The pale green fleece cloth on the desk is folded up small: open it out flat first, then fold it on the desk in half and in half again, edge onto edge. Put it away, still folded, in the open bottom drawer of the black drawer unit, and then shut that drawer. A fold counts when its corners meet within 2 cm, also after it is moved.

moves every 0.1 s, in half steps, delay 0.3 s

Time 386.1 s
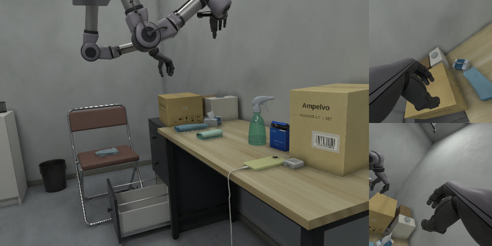C511 R534461594502577564505436577037t515521624i523573626m505573625r487573622l466573610e466471518 L472505682501600508413505451039t515480625i523426626m505426625r487426622l466424610e377471630

R473480459473502501500t500502500i500499500m500499500 L525396498500486496500t500496500i500502500l500501500
R473478454471504500500m500499500 L518396495498484495500t500492499i500504500m500502500
R474480452471506500500i500502500 L509400491495482496500t500499500i500499500m500500501
R478482457475508502500 L503414488495484497500t500502500i500498500m500499500
R483486466481508502500 L501436489495488497500m500499500
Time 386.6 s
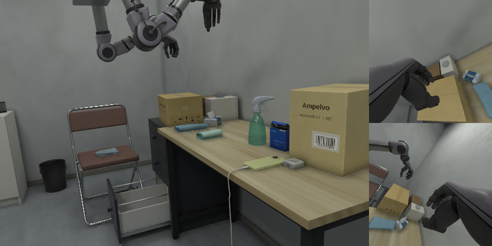C511 R527456583501590543504457590030t515524624i522569625m505570625r487571622l467571610e467470517 L481478682503600508420507440034t515478624i523429626m505428625r487428622l466427610e398474630

R490492480488504501500 L499464493
R496498494
R500500500500500500500
hold
hold
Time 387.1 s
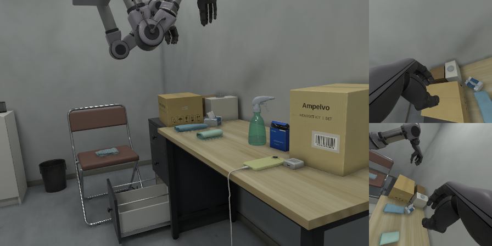C511 R522452574503596527510473596032t515523624i523570625m505570625r487571622l467571610e469469516 L481461680505600505427507432035t515478624i523428626m505428625r487428622l467427610e415472629

B500499499
B498495491
B494486477
B489475461
B484465446
B481459435
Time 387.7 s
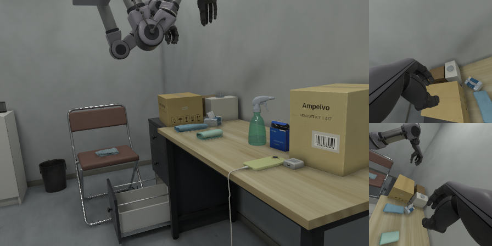C511 R523452572503596528510472595032t515523624i523570625m505570625r487571622l467571610e468469515 L482461679505600505427507432035t515478624i523428626m505428625r487428622l467427610e416472629

B480456429
B480457430
L499500502 B481459434
B482463441
B486470451
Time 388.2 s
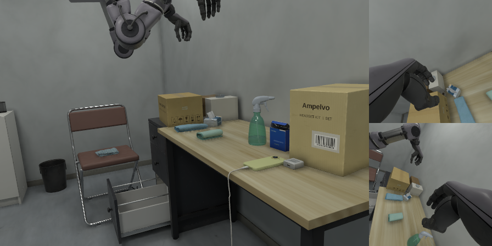C511 R520452529508596526529472591032t515523624i523570625m505570625r487571622l467571610e455469484 L502461642506600504415507448035t515478624i523428626m505428625r487428622l467427610e427472606

B491479466
B496490483
hold
hold
hold
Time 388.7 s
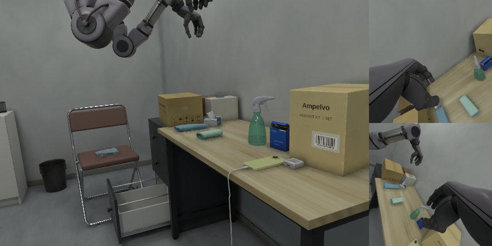C511 R509452489513596524547472584032t515523624i523570625m505570625r487571622l467571610e437469457 L513461603506600503406507466035t515478624i523428626m505428625r487428622l467427610e433472583

hold
hold
hold
R500502500 L500502500
R500508500e500508500 L500508500e500508500
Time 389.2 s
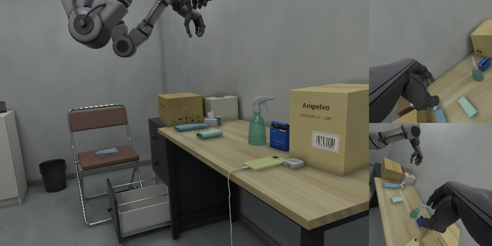C511 R509452488514596524547472584032t515523624i523570625m505570625r487571622l467571610e436469457 L514461602506600503406507467035t515478624i523428626m505428625r487428622l467427610e433472583

R500514500e500516500 L500514500e500516500
R500522500e501522498 L500522500e503522499
R500526500e501528498 L500526500e503528499
R500534500e500536500 L500534500e500536500
R500540500e500540500 L500540500e500540500
R500544500e497542501 L500546500e497542501
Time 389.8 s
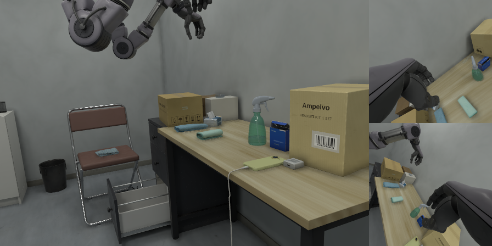C511 R509455488514596524547472584032t515523624i523570625m505570625r487571622l467571610e436472457 L514464602506600503406507467035t515478624i523428626m505428625r487428622l467427610e432475582

R500550500e495544502 L500550500e493544501
R500550500e495544502 L500550500e493544501
R500550500e495544502 L500548500e496544500
R500544500e500542500 L500542500e498542499
R500540500e500542500 L500540500e500542500
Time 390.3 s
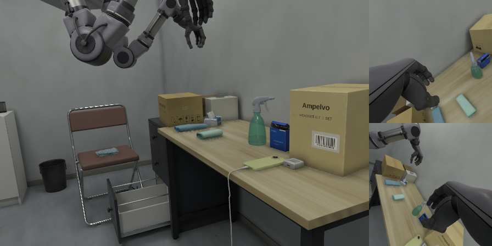C511 R509466488514596524547472584032t515523624i523570625m505570625r487571622l467571610e435483457 L514475602506600503406507467035t515478624i523428626m505428625r487428622l467427610e432485582

R500540500e500542500 L500540500e500542500
R500538500e503542499 L500540500e503542499
R500540500e503542499 L500540500e503542499
R500544500e500544500 L500544500e500544500
R500546500e497544501 L500546500e498544499
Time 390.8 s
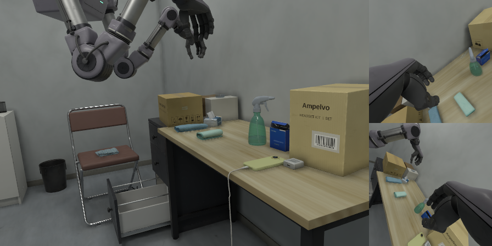C511 R509478488514596524547472584032t515523624i523570625m505570625r487571622l467571610e435494457 L514487602506600503406507467035t515478624i523428626m505428625r487428622l467427610e431497582

R500542500e500542500 L500542500e500542500
R500540500e500542500 L500540500e502542501
R500544500e500542500 L500542500e500542500
R500544500e500544500 L500544500e500544500
R500540500e503542499 L500540500e503542499
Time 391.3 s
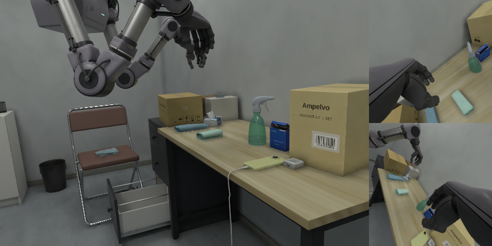C511 R508490488514596524547472584032t515523624i523570625m505570625r487571622l467571610e435505457 L514499602506600503406507467035t515478624i523428626m505428625r487428622l467427610e431508582

R500538500e503542499 L500540500e503542499
R500544500e500544500 L500544500e500542500
R500546500e500544500 L500544500e500544500
R500546500e497544501 L500544500e500544500
R500542500e500542500 L500542500e500542500
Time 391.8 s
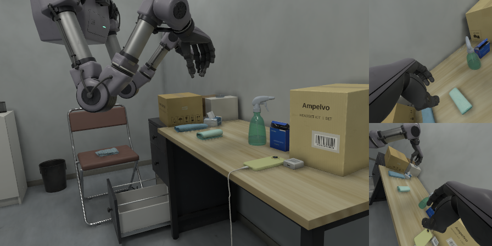C511 R509501488514596524547472584032t515523624i523570625m505570625r487571622l467571610e435517457 L514510602506600503406507467035t515478624i523428626m505428625r487428622l467427610e431519582

R500540500e500542500 L500542500e500542500
R500538500e503540499 L500540500e502540501
R500542500e500540500 L500542500e500540500
R500542500e500542500 L500540500e500542500
R500544500e500544500 L500542500e500542500
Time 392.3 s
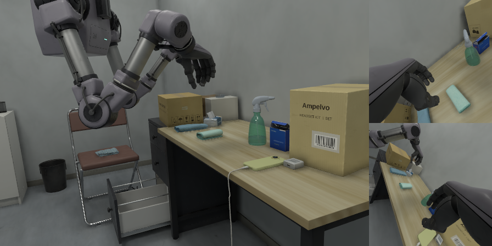C511 R508512488514596524547472584032t515523624i523570625m505570625r487571622l467571610e435528457 L514521602506600503406507467035t515478624i523428626m505428625r487428622l467427610e431531582

R500542500e500542500 L500542500e500542500
R500542500e500542500 L500544500e498542499
R500542500e500542500 L500544500e500542500
R500542500e500542500 L500542500e502542501
R500542500e500542500 L500542500e500542500
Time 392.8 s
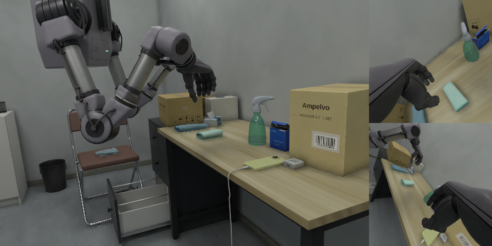C511 R509524488514596524547472584032t515523624i523570625m505570625r487571622l467571610e435539457 L514532602506600503406507467035t515478624i523428626m505428625r487428622l467427610e431542582

R500540500e501540498 L500538500e502540501
R500538500e503540499 L500538500e502540501
R500540500e502542501 L500540500e502542501
R500542500e500542500 L500542500e500542500
R500544500e498542499 L500544500e500542500
